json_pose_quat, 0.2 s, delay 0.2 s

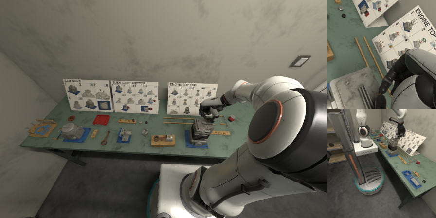R 456 -108 1034, -20 -12 -97, 80 56 -23, 0, tips 24 53 154, 26 78 157, 9 61 101, -14 57 90, -30 56 81. Base. Head 3 49. Camera 19 160 1634, 65 3 -76, 5 -100 0
{"arm": {"position": [0.456, -0.108, 1.034], "rotation": [0.060, -0.459, -0.881, 0.097], "gripper": 0.000, "thumb": [0.024, 0.053, 0.154], "index": [0.026, 0.078, 0.157], "middle": [0.009, 0.061, 0.101], "ring": [-0.014, 0.057, 0.090], "little": [-0.030, 0.056, 0.081]}, "base": [0.000, 0.000, 0.000], "head": [0.053, 0.862]}

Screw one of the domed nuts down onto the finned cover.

{"arm": {"position": [0.452, -0.109, 1.034], "rotation": [0.080, -0.681, -0.723, 0.080], "thumb": [0.025, 0.061, 0.151], "index": [0.028, 0.069, 0.152], "middle": [0.009, 0.062, 0.094], "ring": [-0.015, 0.058, 0.083], "little": [-0.030, 0.058, 0.075]}}
